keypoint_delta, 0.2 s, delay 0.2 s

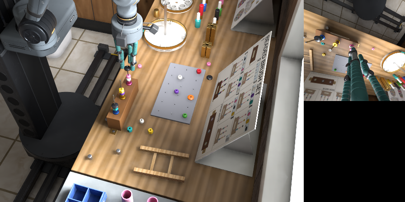R -105 962 934, -5 100 -2, -71 -2 71, 27. Base. Camera 1122, -2 78 62, 100 2 0

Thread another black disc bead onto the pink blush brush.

R499531500498500503505500496
